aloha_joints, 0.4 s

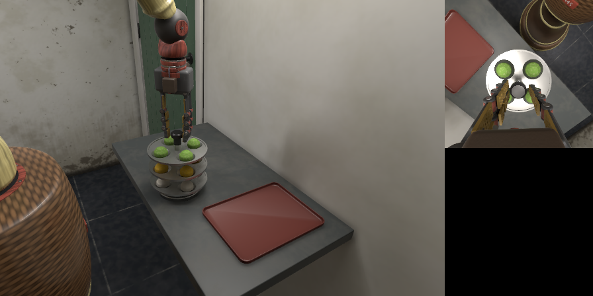R joints -2 3 37 104 -1 36 144, 494 17 957, 0 -1 -100, -63 78 -1, 44. Torso joints 248. Base. Camera 87 -620 1323, 59 64 -49, 75 -66 4
[-0.040, 0.048, 0.647, 1.823, -0.012, 0.621, 2.514, 0.33, 0.248, 0.000, 0.000, 0.000]

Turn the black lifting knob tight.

[-0.040, 0.050, 0.645, 1.825, -0.010, 0.621, 1.587, 0.33, 0.248, 0.000, 0.000, 0.000]
